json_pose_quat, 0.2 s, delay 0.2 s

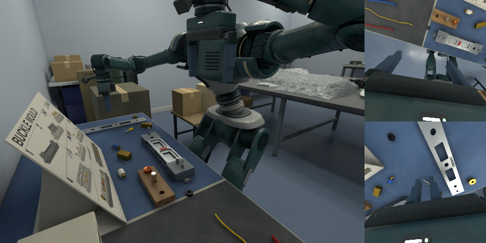R 448 -297 933, -1 1 -100, -34 -94 0, 19. L 331 272 1130, 0 1 -100, 0 -100 -1, 110. Base. Camera 634 617 1188, -51 -78 -36, -83 56 -3
{"right": {"position": [0.448, -0.297, 0.933], "rotation": [0.003, -0.985, 0.173, 0.004], "gripper": 0.019}, "left": {"position": [0.331, 0.272, 1.130], "rotation": [0.003, -1.000, -0.001, -0.001], "gripper": 0.110}, "base": [0.000, 0.000, 0.000]}

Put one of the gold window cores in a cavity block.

{"right": {"rotation": [0.002, -0.985, 0.173, 0.004]}, "left": {"position": [0.330, 0.272, 1.130], "rotation": [0.002, -1.000, -0.001, -0.002]}, "base": [0.005, 0.009, -0.064]}
